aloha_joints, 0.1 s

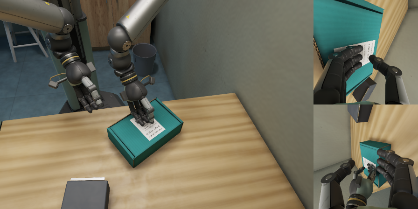R joints 96 18 -130 127 -67 -71 15, 524 -98 968, 82 10 -57, -57 -4 -82, 52, tips 0 -35 145, 23 34 146, 0 34 147, -23 34 147. L joints 87 10 -120 93 -59 -50 -2, 628 44 900, 70 8 -71, 70 7 71, 14, tips 0 16 145, 23 -15 147, 0 -15 147, -23 -15 147. Torso joints 805. Base. Camera 968 -220 1515, -48 41 -77, 57 82 9
[1.518, 0.169, -2.091, 1.621, -1.023, -0.868, -0.032, 0.11, 0.000, 0.016, 0.145, 0.023, -0.015, 0.147, 0.000, -0.015, 0.147, -0.023, -0.015, 0.147, 1.684, 0.323, -2.265, 2.217, -1.166, -1.246, 0.260, 0.41, 0.000, -0.035, 0.145, 0.023, 0.034, 0.146, 0.000, 0.034, 0.147, -0.023, 0.034, 0.147, 0.805, 0.000, 0.000, 0.000]

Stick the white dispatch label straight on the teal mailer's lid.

[1.494, 0.143, -2.071, 1.633, -1.089, -0.893, 0.027, 0.14, 0.000, 0.016, 0.145, 0.023, -0.019, 0.147, 0.000, -0.019, 0.147, -0.023, -0.019, 0.148, 1.687, 0.322, -2.267, 2.217, -1.160, -1.244, 0.257, 0.41, 0.000, -0.036, 0.145, 0.023, 0.034, 0.146, 0.000, 0.035, 0.147, -0.023, 0.033, 0.147, 0.805, 0.000, 0.000, 0.000]
